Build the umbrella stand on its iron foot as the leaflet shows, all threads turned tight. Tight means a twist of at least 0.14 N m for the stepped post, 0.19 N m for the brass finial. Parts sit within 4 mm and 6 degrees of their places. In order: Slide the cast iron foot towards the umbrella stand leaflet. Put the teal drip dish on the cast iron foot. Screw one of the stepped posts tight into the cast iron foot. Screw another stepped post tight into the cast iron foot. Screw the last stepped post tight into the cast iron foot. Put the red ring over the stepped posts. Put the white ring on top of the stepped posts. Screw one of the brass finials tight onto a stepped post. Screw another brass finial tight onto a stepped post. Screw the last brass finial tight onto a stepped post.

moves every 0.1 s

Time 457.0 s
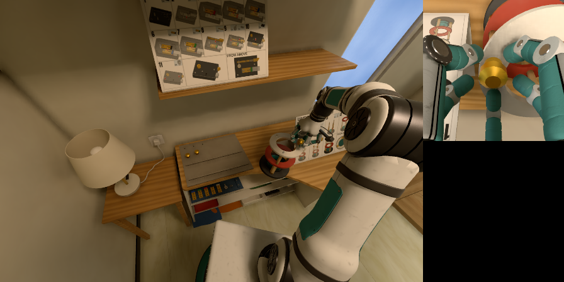C549 R613642378500600500415500552044t500470647i529490647m518525647r482524647l471491646e571541293

R500499498500448500500
R500499499500447500500t500501500i499501500m499499500r501499500
R500499499500447500500t500505500i496502500m497496500r503496500l503501500
R500500499500448500500i496502500m497495500r503495500l504501500
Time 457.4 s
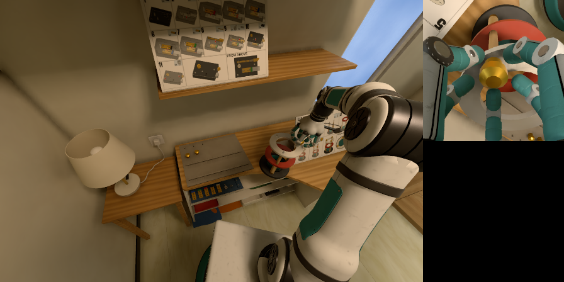C549 R612643378500600500403500476039t500473647i527491647m516523647r484522647l472491646e572541293

R500499499501448500500t500505500i495501500m497495500r503495500
R500499499501448500500t500505500i495501500m497495500r503495500l504501500
R500499498500461500500t500505500i495501500m497495500r503495500l504501501
R500499499500482500500t500505500i495502500m497495500r504495500l504501501
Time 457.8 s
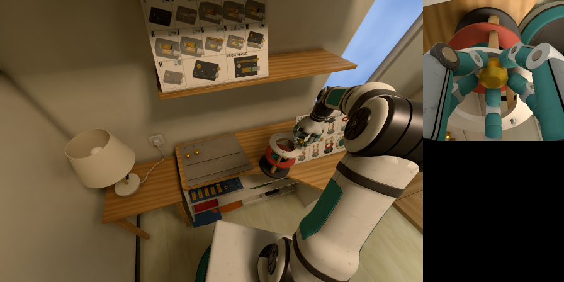C549 R612643378499600500437500423028t500478647i522493647m513518647r487517647l477492647e571541293

R500499499t500500499i495502500m498497500r504495500l505502500
Rt500500499i500500499m499499499r501500499l506502499
Ri500500499l506502499
R501500499500514500500t500509496i488504494m492490494r509489493l510503495
